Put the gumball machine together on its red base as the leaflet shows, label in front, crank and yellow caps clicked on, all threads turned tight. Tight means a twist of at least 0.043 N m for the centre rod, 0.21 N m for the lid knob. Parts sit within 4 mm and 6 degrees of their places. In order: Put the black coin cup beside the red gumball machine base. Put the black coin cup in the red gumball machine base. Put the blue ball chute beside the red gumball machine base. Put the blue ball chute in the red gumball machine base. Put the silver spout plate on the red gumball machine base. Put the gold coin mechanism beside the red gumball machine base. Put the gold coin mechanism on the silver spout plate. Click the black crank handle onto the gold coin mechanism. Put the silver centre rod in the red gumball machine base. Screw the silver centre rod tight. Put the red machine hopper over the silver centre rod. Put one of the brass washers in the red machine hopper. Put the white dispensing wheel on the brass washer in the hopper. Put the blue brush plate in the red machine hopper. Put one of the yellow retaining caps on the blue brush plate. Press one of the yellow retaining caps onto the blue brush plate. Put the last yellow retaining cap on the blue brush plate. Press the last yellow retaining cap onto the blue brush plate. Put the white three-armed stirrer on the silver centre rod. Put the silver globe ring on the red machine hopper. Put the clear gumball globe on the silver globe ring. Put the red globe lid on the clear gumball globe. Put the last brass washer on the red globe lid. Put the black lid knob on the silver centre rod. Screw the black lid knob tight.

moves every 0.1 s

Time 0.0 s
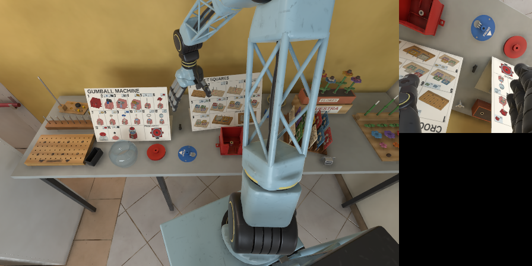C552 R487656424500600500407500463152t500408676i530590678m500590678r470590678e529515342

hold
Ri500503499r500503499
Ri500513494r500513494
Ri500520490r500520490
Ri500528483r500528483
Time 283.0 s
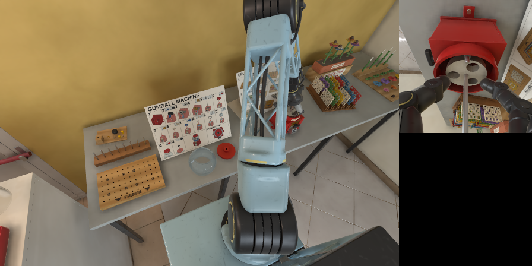C552 R626693444541590517463500593051t500462676i530625657m500536678r470625657e539547379

R499502500
R499502500
R500503500
hold
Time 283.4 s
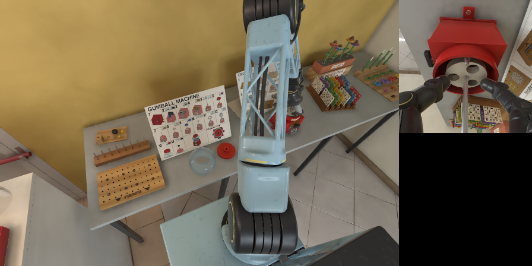C552 R626694444541590517463500593051t500462676i530625657m500536678r470625657e539547380

R500502500
R500500500
hold
R500500500
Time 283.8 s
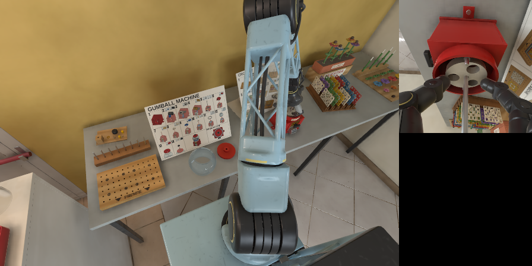C552 R626694444541590517463500593051t500462676i530625657m500536678r470625657e539547380

hold
hold
hold
R500500500500502500500
R499500500500505500500m500501501
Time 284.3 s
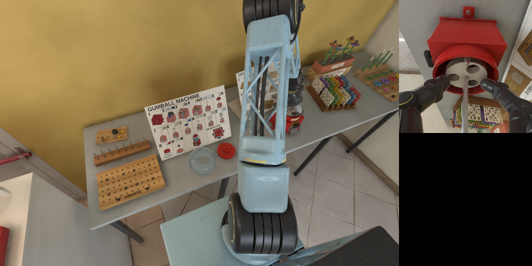C552 R626694444541590516463500593051t500462676i530625657m500536678r470625657e539547380

R499500501500506500500
R500500501500506500500
R500498500m500501500
R500496500
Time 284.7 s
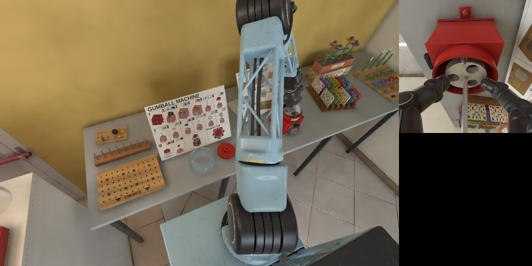C552 R626694444542590513470499595052t500462676i530625657m500537679r470625657e536549381

R501489499
R500483499m500499500
R494476497
R487473495
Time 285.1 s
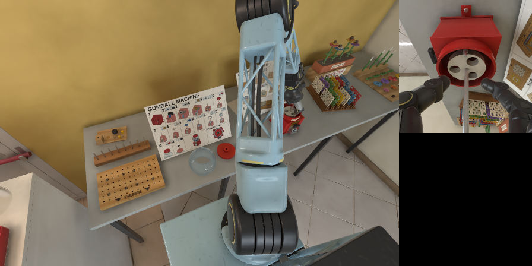C552 R625688443542590513470499595052t500462676i530625657m500537678r470625657e534545378

R483473495
R484476493499501500500
R485477495
R487477495
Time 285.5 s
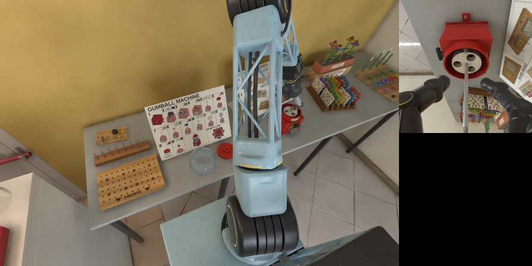C552 R618677441542590513471500596052t500462676i530625657m500536678r470625657e527538371

R492485496
hold
hold
hold
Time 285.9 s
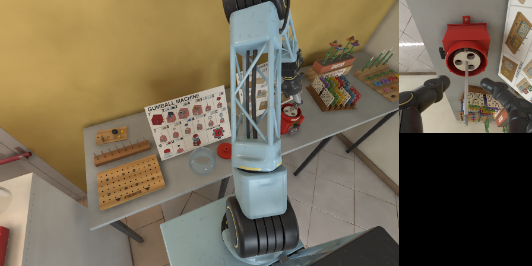C552 R616674440542590513471500596052t500462676i530625657m500536678r470625657e525536369

R492506494496492502500t500502500m500497500
R484514487492484505500t500505500m500494500
R479521480490476507500t500505500
R475524477490472509500t500505500m500494500
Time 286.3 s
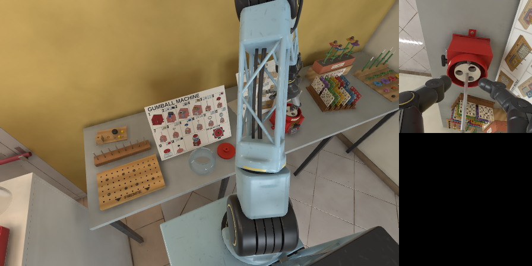C552 R611679436534593512453507588044t500465676i530625657m500532678r470625657e532533366

R474523477492472510500t500505500m500495500e539489485
R476521479495474509500t500502500m500499500
R477520481497475509500t500507498i500497502m500490497r500498502
R479518482499477508500t500501500i500499500m500499500r500500501
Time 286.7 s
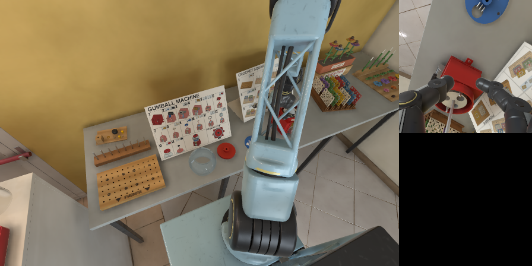C552 R601688427519597513423507563035t500469676i530624657m500527678r470625657e547529360

R482517483501480506500t500503500i500500501m500495499
R482517484502481506500t500500501i500502499m500503501
R482516484503481505500
R484515484504481505500r500502498
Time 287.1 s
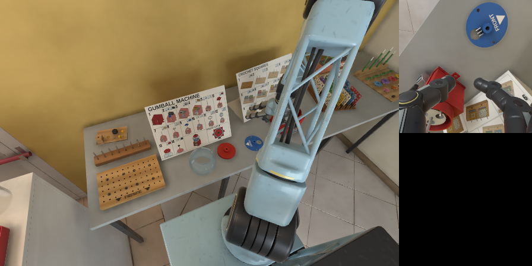C552 R593695420508598518408500539031t500471676i530625656m500525678r470623659e562528355

R483515485505481504500r500502498
R483515485506482503500
R483517484507482503500
R482518482508481502500r500503497
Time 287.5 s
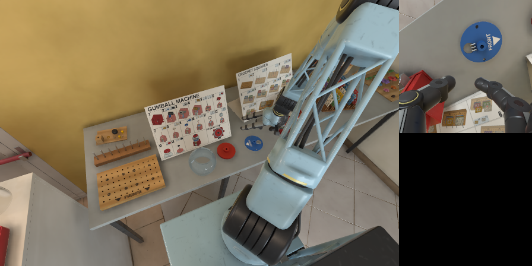C552 R586702415498596526401495513032t500471676i530625657m500526678r470623659e579530348

R481519482510480501500
R480518482511480500500
R481518483511481499500
R486513487509486499500
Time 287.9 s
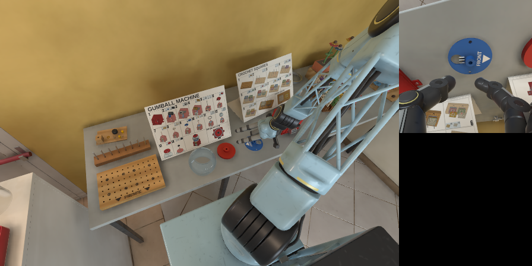C552 R578709408491592537401496484032t500471676i530625657m500526678r470623659e595537344

hold
R498501499
R499501499500500500500
R500501499
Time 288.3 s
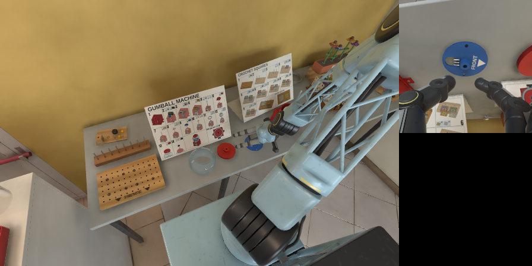C552 R576711406489591541402498479032t500471676i530625657m500526678r470623659e599539343

hold
R500506501
R499517502500501500500
R499524504
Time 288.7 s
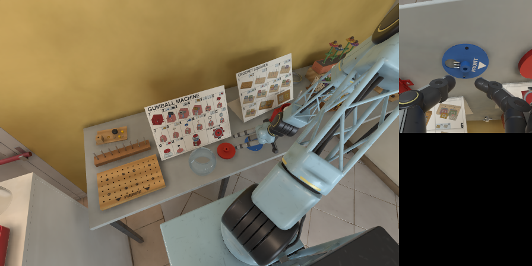C552 R576714407489591541402498479032t500471676i530625657m500526678r470623659e600541346

R499523504
R499519504
R499515503
R500509502
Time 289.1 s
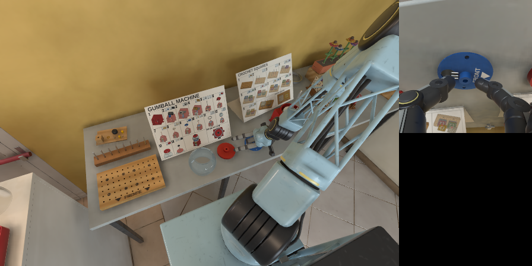C552 R575723408489591541402498479032t500471676i530625657m500526678r470623659e601549353

hold
hold
R499501500
Rt500501500r500502498
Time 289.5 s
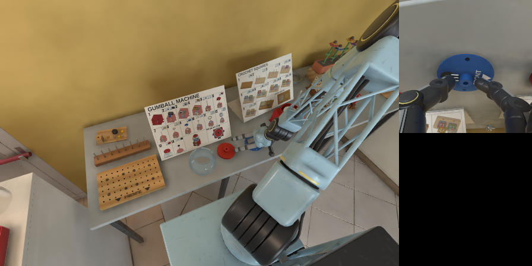C552 R575723408489591541402498479032t500471676i530625657m500526678r470622659e601549353

R499500500t500504500m500497501
R499500501t500505500m500496501
Rt500505500m500496500
R500500501t500505500m500495500
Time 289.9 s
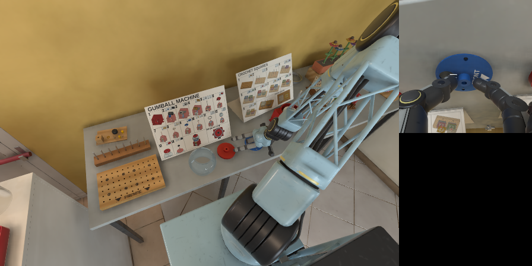C552 R575723408489591541402498479024t500475676i530625657m500523678r470621660e601549354

Rt500501500m500495500
Rm500495500
Rm500495500
Rt500502499m500498499
Rt500506498i500498502m500495498r500501499
